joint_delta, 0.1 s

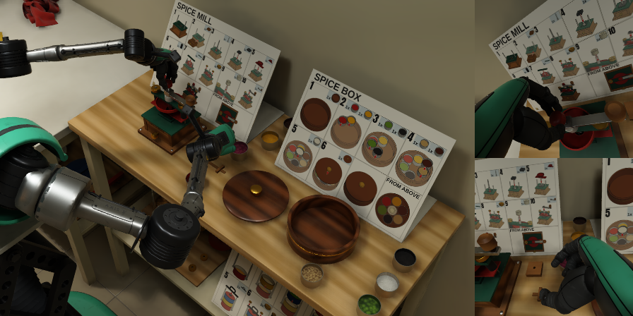R joints 49 59 -71 98 46 -24 83, 552 -173 126, 17 66 -73, 97 -25 0, 24, tips 16 20 124, 15 74 125, 6 43 74, -10 40 66, -21 39 59. L joints 63 13 -64 76 23 -88 72, 593 26 192, 2 -2 -100, -94 -34 -1, 18, tips 15 -31 124, 24 -63 125, 7 -64 125, -10 -43 56, -22 -42 51. Torso joints 413. Base. Camera -247 -970 1231, 52 45 -72, 66 -75 0

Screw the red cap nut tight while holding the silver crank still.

R500500500500500500500501t500500500m500500500r500500500l500500500 L496500501498499508502485t501492498i499505499m500504498r500500500l500500500
